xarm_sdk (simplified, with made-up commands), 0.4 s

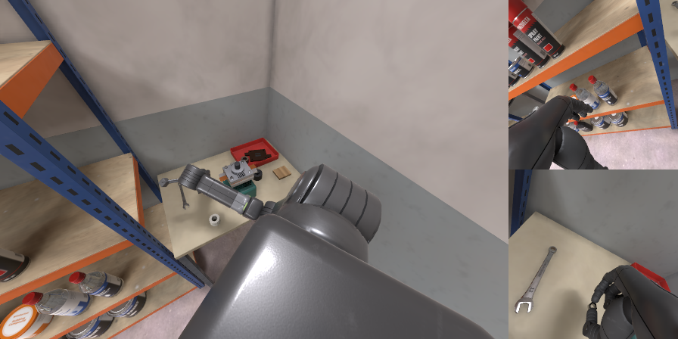R 483 -331 91, 0 0 -100, 69 -72 0, 2, tips 17 34 106, 19 57 108, 6 44 65, -10 41 58, -22 41 53. L 330 199 142, 0 0 -100, -100 8 0, 96, tips 15 12 123, 21 -106 124, 4 -106 125, -13 -107 122, -28 -104 102. Base. Head -58 47. Camera 32 -68 717, 36 -57 -74, -85 -53 0
right.set_servo_cartesian([483.1, -331.3, 91.3, 179.8, -0.2, 44.0])
right.set_gripper_position(20)
right.move_thumb(17.3, 33.7, 106.4)
right.move_index(18.6, 57.4, 107.9)
right.move_middle(6.0, 44.4, 64.8)
right.move_ring(-9.7, 41.2, 57.7)
right.move_little(-21.5, 40.6, 52.7)
left.set_servo_cartesian([330.0, 198.8, 142.2, -179.9, -0.1, -94.7])
left.set_gripper_position(850)
left.move_thumb(15.0, 12.0, 123.1)
left.move_index(21.1, -105.7, 124.2)
left.move_middle(4.0, -106.2, 125.3)
left.move_ring(-12.6, -106.9, 121.5)
left.move_little(-28.2, -104.4, 102.2)
base.move(0.0, 0.0, 0.0)
head.move(-58.1, 47.4)

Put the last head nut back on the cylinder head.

right.set_servo_cartesian([433.8, -368.9, 168.4, 179.7, 0.2, 41.4])
right.set_gripper_position(0)
right.move_thumb(17.6, 36.9, 104.1)
right.move_index(18.6, 53.5, 105.8)
right.move_ring(-9.8, 41.3, 57.3)
right.move_little(-20.8, 39.9, 53.1)
left.set_servo_cartesian([329.7, 198.4, 142.4, -179.9, -0.1, -94.7])
base.move(0.1, 0.0, 0.0)
head.move(-58.0, 47.4)
